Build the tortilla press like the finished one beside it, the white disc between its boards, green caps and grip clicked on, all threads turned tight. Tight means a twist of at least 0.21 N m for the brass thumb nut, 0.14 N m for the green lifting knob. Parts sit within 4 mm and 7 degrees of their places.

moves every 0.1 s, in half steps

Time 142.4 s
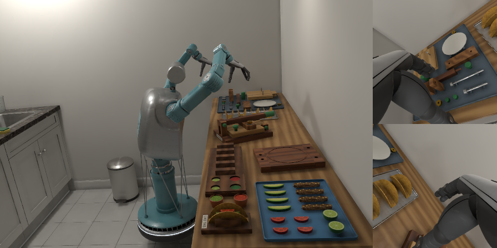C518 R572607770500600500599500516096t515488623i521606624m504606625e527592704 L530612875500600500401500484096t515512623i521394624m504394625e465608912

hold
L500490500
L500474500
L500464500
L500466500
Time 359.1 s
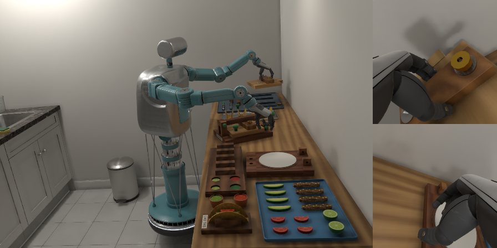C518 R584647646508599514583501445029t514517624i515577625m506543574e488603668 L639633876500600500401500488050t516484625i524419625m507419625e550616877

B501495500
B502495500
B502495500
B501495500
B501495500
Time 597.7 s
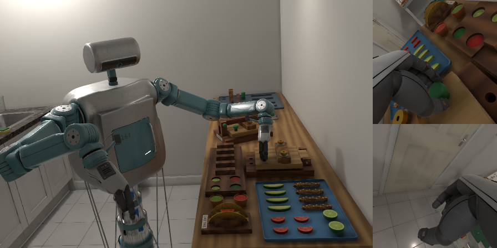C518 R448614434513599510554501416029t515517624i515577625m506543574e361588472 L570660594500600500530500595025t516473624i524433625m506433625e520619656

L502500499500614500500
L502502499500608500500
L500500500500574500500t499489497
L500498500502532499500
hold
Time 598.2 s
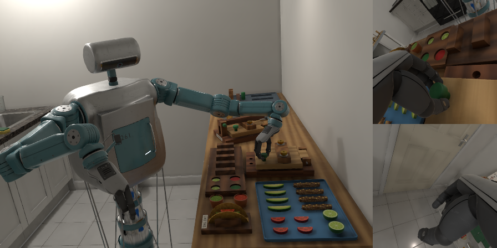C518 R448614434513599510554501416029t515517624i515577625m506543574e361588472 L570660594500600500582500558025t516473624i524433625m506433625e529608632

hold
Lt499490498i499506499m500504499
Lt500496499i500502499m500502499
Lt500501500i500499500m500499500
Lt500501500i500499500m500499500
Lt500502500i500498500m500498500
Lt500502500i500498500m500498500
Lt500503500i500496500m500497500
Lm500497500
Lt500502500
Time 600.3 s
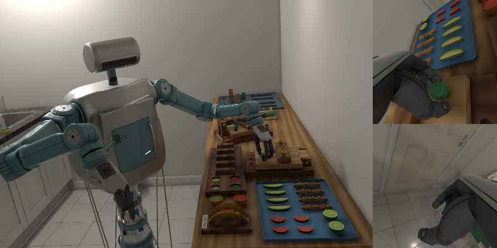C518 R448614434513599510554501416029t515517624i515577625m506543574e361588472 L569660595500600501448499585035t515478624i524427626m506428625e510625667

L499500498500386500500
L500500500500384500500e482552444
L500500500500384500500
L500500497500384500500
L500500497502384499500
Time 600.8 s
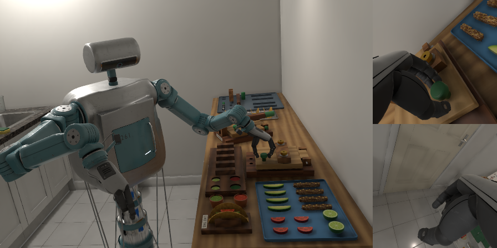C518 R448614434513599510554501416029t515517624i515577625m506543574e361588472 L569660595500600499400500497035t515478624i524427626m506428625e506637651

L497500497503408500500
L497500497503454500500
hold
hold
hold
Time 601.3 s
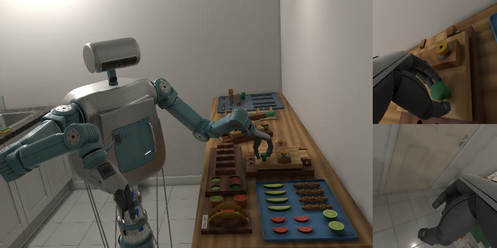C518 R448614434513599510554501416029t515517624i515577625m506543574e361588472 L569660594500600500410500457035t515478624i524427626m506428625e507639639

Lt500495500i500506500m500505500
hold
Li500506500m500505500
Lt500496500i500500499m500505500
Lt500499500m500501500
Lt500497499i500505499m500502499
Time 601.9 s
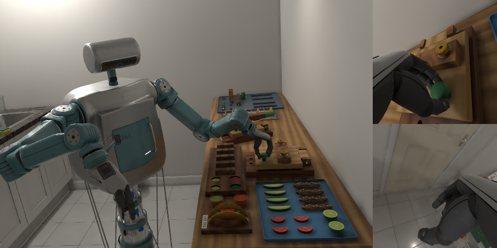C518 R448614434513599510554501416029t515517624i515577625m506543574e361588472 L569660594500600500410500457027t516473624i524430625m506433626e507639639

Lt500494498i499508499m500503498
Lt500493498m500504498
L500500500500524500500t500493499
L500502500500570500500t501492498m500504498
L498502501498604501500m500504499
L500500503498614501500t501493499
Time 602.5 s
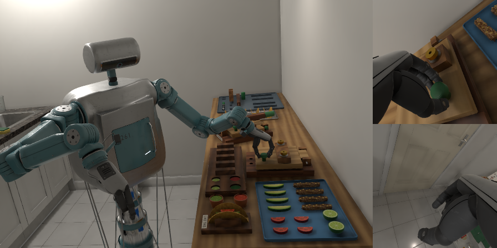C518 R448614434513599510554501416029t515517624i515577625m506543574e361588472 L569660594500600500400500499025t515472624i524432626m506434625e506637651

L500502500500616500500t500493498
L500502500500616500500t500492498i499508498
L500502500498614501500t501491497m500505498
L500502500498612501500t501491498
L500502500500612500500
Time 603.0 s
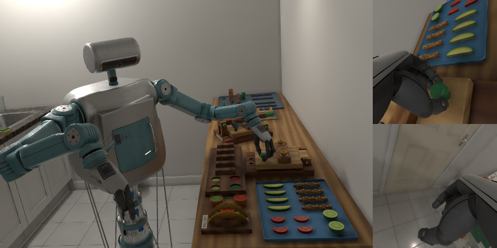C518 R448614434513599510554501416029t515517624i515577625m506543574e361588472 L570660594500600500450500586024t515472624i524432625m506434625e511624667

L500502500501612502500t502491498
L502502499501614502500
L502502499500616500500
L500502497500616500500
L499502498500614500500
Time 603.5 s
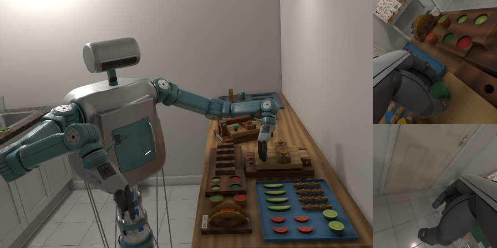C518 R448614434513599510554501416029t515517624i515577625m506543574e361588472 L570660594500600500549500587024t516473624i524432625m506434624e524616647

L499500498500596500500
L500500500502552499500t501490498m500503500
L500500500502516499500
Lt500491498i500506499m500501500
Lt500493498i500504499
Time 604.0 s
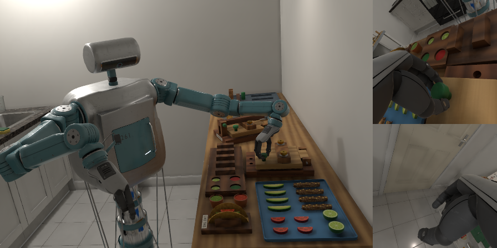C518 R448614434513599510554501416029t515517624i515577625m506543574e361588472 L570660594500600499582500558025t516474624i524433625m506435625e529608632

Lt500495499i500503499
Lt500499500i499501500m500501500
Lt500501500i499499500m500499500
Lt500501500i500498500m500498500
Lt500502500i500498500m500497500
Lt500503500i500497500m500497500
Lm500497500
Lm500496500
Li500499500
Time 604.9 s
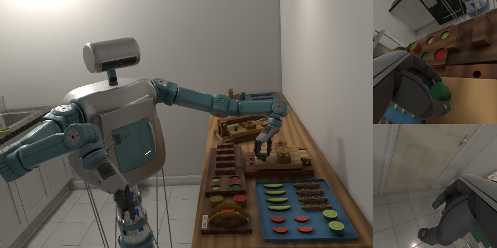C518 R448614434513599510554501416029t515517624i515577625m506543574e361588472 L570660594500600500581500558034t515478624i524428626m506429625e529608632

hold
L500502500500484500500m501499500
L500502503500442500500
L500502506500406500500
L500498506500390500500
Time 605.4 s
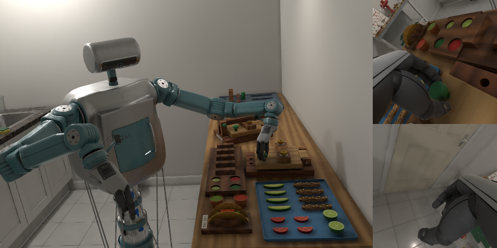C518 R448614434513599510554501416029t515517624i515577625m506543574e361588472 L570661594501600501546499589035t515478624i524428626m507428625e525615645

L498498501498386501500
L496498498498386501500
L496498498497388500500e450520576
L496500498497390500500e451538541
L497500497497390500500e456552507
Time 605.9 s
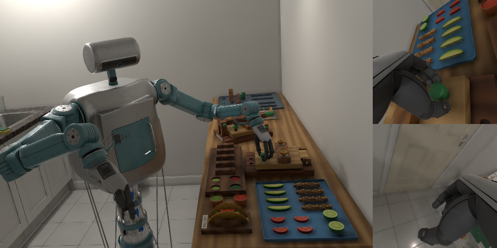C518 R448614434513599510554501416029t515517624i515577625m506543574e361588472 L569661594500600501448499585035t515478624i524428626m507428625e512623666

L499500498500388500500
L500500500500386500500
L499502498500384500500e485552428
L500500497500382500500
L502500496500382500500
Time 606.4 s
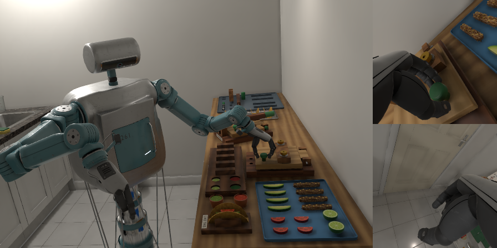C518 R448614434513599510554501416029t515517624i515577625m506543574e361588472 L569660594500600499400500497035t515478624i524428626m507428625e506637653

L499500496503392500500
L497500497503432500500
L497500497503474500500
hold
hold
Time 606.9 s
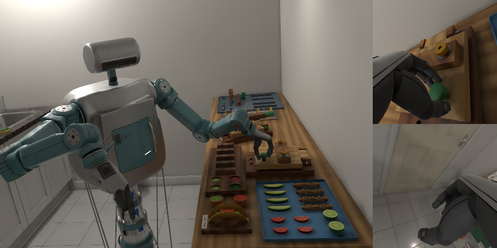C518 R448614434513599510554501416029t515517624i515577625m506543574e361588472 L569660594500600500410500457035t515478624i524428626m507428625e506639638

hold
hold
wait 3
Lt500496500i500506500m500505500
hold
Lt500496500
